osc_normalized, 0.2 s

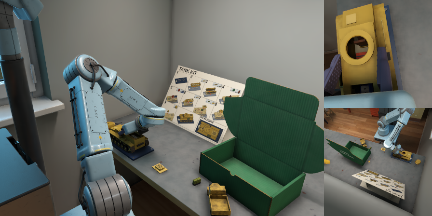R 407 351 72, -1 78 -63, 100 0 -1, 55. Camera -233 -529 663, 62 67 -41, 73 -68 1

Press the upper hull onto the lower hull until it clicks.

[-0.005, 0.002, 0.022, 0.000, 0.000, 0.001, -0.27]
